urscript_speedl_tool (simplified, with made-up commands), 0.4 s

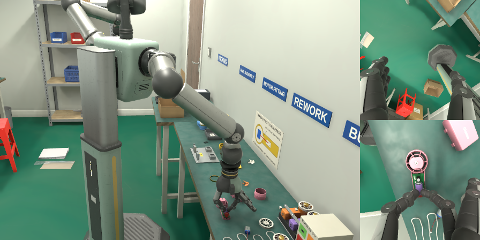R 204 691 902, 2 100 0, 100 -2 8, 1, tips 0 -10 144, 23 98 134, 0 8 145, -23 100 132. L -389 352 1910, 0 100 0, 71 0 -71, 126, tips 0 76 145, 23 -74 147, 0 -74 147, -23 -74 147. Base. Camera 727, 1 35 94, 100 -4 0

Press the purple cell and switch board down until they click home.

right: speedl(in_tool([-0.001, -0.002, -0.003, 0.00, 0.00, 0.00]), a=5)
right: rq_move(252)
right: set_thumb([0.000, -0.009, 0.001])
right: set_index([0.000, 0.003, -0.002])
right: set_middle([0.000, 0.014, 0.003])
right: set_ring([0.000, 0.000, 0.000])
left: speedl(in_tool([0.000, 0.000, 0.000, 0.00, 0.00, 0.00]), a=5)
left: rq_move(0)
left: set_thumb([0.000, 0.000, 0.000])
left: set_index([0.000, 0.000, 0.000])
left: set_middle([0.000, 0.000, 0.000])
left: set_ring([0.000, 0.000, 0.000])
set_base([0.000, 0.000, 0.000])
